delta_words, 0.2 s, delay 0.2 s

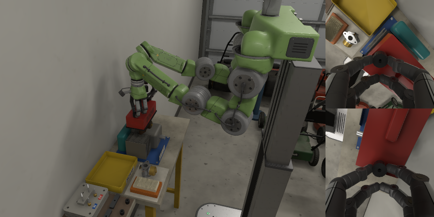R -83 640 1195, 0 100 0, -100 0 -7, 19, tips 18 -17 146, 18 17 146, -18 5 142, -18 -6 142. L -112 640 1031, 0 100 0, -44 0 90, 18, tips 18 17 146, 18 -17 146, -18 -5 142, -18 6 142. Base. Camera 1771, 0 51 86, 100 0 0

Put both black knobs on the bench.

R left 14 up 1 near 8 ccw 57 close 15t500518492i500477489m500487493r500513493 L left 14 away 9 ccw 57 close 15t501482492i500524489m500512493r500488493 B500500500
